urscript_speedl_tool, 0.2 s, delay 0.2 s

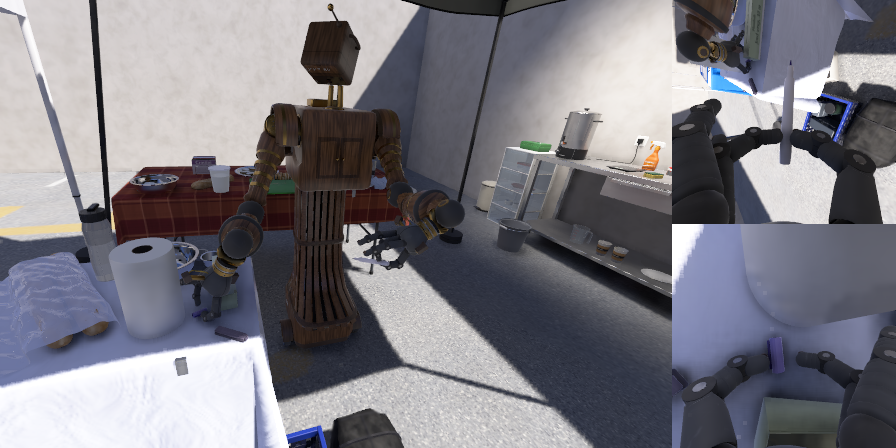R -344 571 680, -49 87 -8, -63 -29 72, 27, tips 0 -24 128, 23 101 130, 0 20 131, -23 101 131. L 142 422 736, -78 62 -12, 56 76 33, 7, tips 0 15 129, 23 -77 145, 0 -9 130, -23 -77 145. Camera 581, 2 39 92, 100 -6 0

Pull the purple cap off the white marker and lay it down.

speedl(in_tool([0.009, 0.013, -0.030, 0.00, 0.00, 0.00]), a=5) # right
rq_move(194) # right
set_thumb([0.000, 0.000, 0.000]) # right
set_index([0.000, 0.000, 0.000]) # right
set_middle([0.000, 0.000, 0.000]) # right
set_ring([0.000, 0.000, 0.000]) # right
speedl(in_tool([0.000, 0.000, 0.000, 0.00, 0.00, 0.00]), a=5) # left
rq_move(255) # left
set_thumb([0.000, 0.000, 0.000]) # left
set_index([0.000, 0.000, 0.000]) # left
set_middle([0.000, 0.000, 0.000]) # left
set_ring([0.000, 0.000, 0.000]) # left
